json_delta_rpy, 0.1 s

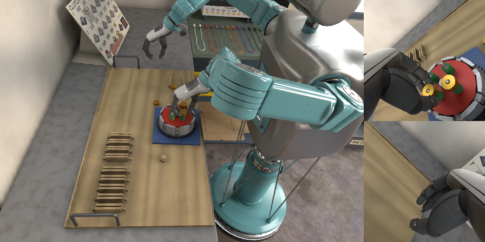R 537 -270 969, 0 0 -100, 100 1 0, 26, tips 15 26 125, 24 68 125, 6 67 125. L 430 61 961, 1 2 -100, -98 -22 -1, 17, tips 15 -30 125, 24 -62 126, 6 -62 125. Base. Camera 508 676 1552, -8 -69 -72, -100 4 8

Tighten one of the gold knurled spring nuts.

{"left": {"rotation": {"roll": 0.2, "pitch": 0.2, "yaw": -11.4}, "grip": 0.03, "thumb": {"thumb_x": 0.0, "thumb_y": -1.0, "thumb_z": 0.0}}}
